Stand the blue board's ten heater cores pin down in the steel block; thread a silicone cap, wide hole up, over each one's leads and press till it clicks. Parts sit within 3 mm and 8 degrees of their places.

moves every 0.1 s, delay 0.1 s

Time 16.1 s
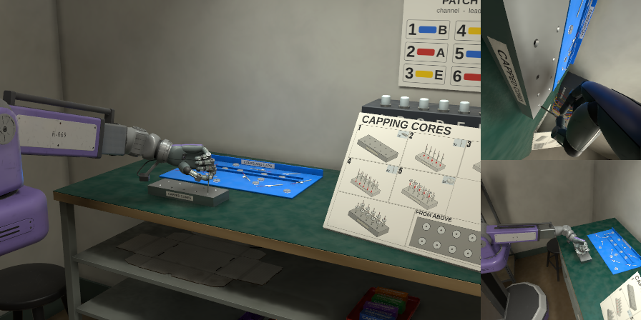C515 R480618637568536436567505574000t518537604i519557604m507533576r492529569l483531561e419588625

R500502499
R500502499
R500503500i501495497m500500499r500500498
R499503501
R497504502
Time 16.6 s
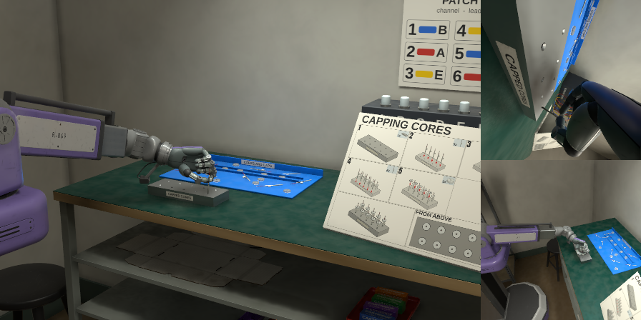C515 R479619637568536436567505574000t518537604i520556604m507533576r492529569l483531561e418589626

R498506501
R499508499
R500508499
R500507499
hold
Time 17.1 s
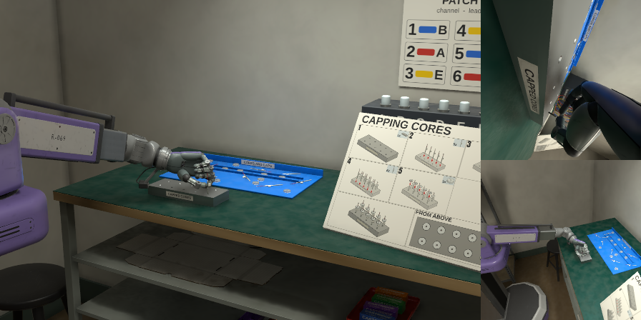C515 R479624638568536436567505574000t518537604i520556604m507533576r492529569l483531561e418593626

hold
hold
Rt500501499i500498498r500500499
R499499500t500501500i500501500r500499500l501500500
R497497502t500499500r499500500l499500500
R495494505r500500499l499500500
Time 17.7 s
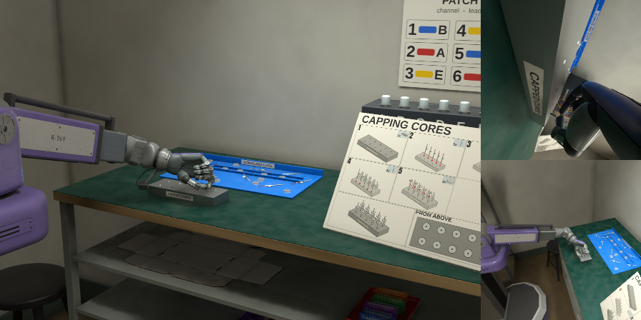C515 R478623638568536436567505574000t518537604i520557604m507533576r492529569l483531561e417593627

R494486509t500498500i500501501r500501500l500500501
R495476512t500496500i499505501m500501505r500501503l500501502
R500468510t500495501i499506501m500502508r500501506
R506465506501498500500t500497500m500503508r499501507l500500506
R512469501503490501500i499502500m499502506l500501508
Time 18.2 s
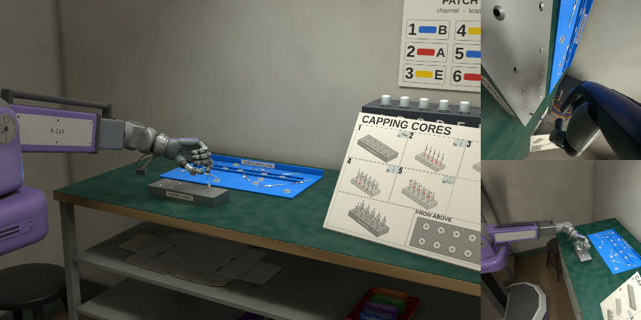C515 R477611644568537437566504575002t518532605i519563605m507535582r492530574l482531563e417582630

R514477496506481503500m499502504r500501503
R514483491509473504500r500501502l500501503
R513486489511470504500l500501502
R511492486507482501500
R509500485501499498500m500500501
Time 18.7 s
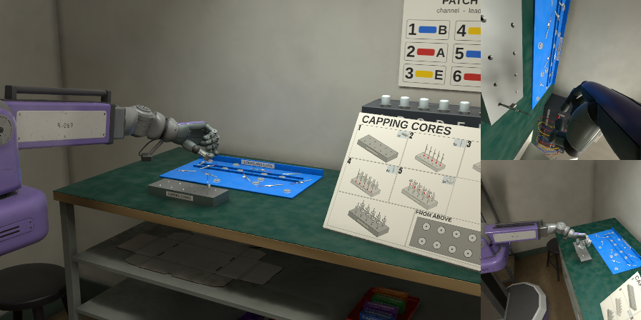C515 R485602641584547473533496594003t518532604i518563605m506536586r491531578l482532570e423573606

R507510485495517497500
R504516484491528496500
R500515485491527496500
R498510486493520498500
R498504491496511499500
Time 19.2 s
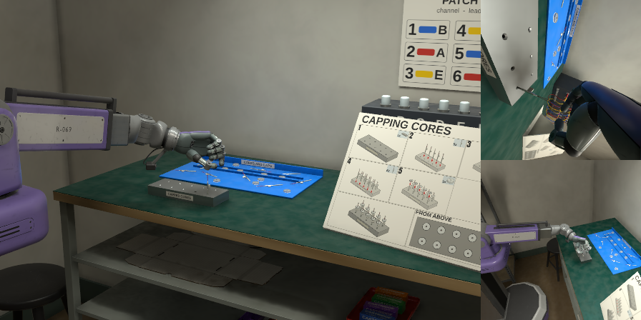C515 R486608632570537439565504576003t518532604i518563605m506536587r491531578l482532570e423580618

hold
hold
R500500499
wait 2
R500497499
R500491499e500492500
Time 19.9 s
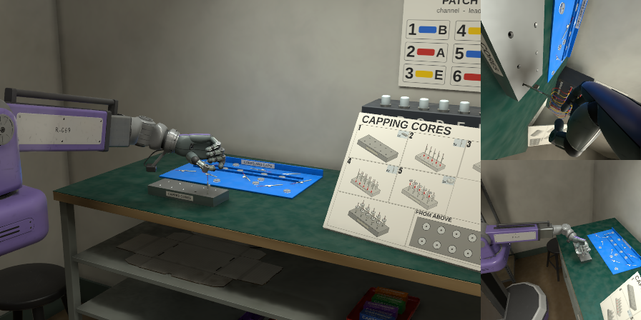C515 R485608631568536436567504574003t518532604i518563605m506536587r491531578l482532570e423580620

R500484499e500485500
R500477499e500478500
R501476499e500477500
R501476499e500476500
R500478499e500478500
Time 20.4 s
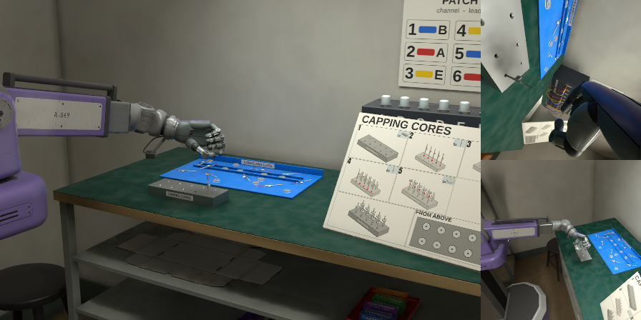C515 R485597631568536436567504574003t518532604i518563605m506536587r491531578l482532570e423570620

R500476499e500477500
R500478499e500479500
R500481499e500482500
R500486499e500486500
R501492499e500492500
